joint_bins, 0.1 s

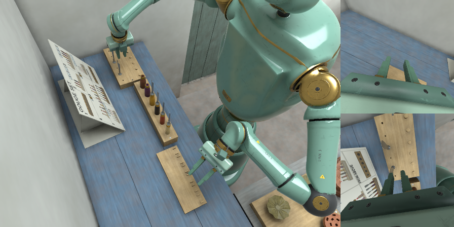R joints 60 65 -64 96 104 -108 -27, 455 -430 922, -1 -13 -99, -100 0 1, 20. L joints 45 55 -72 138 37 -113 -54, 438 246 965, 78 19 -60, 24 -97 1, 36. Torso joints 361. Base. Camera 688 425 1814, -28 -45 -85, -89 45 6

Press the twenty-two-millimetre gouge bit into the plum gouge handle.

126 129 133 111 131 135 107 46 128 128 128 128 128 128 128 83 128 128 128 128
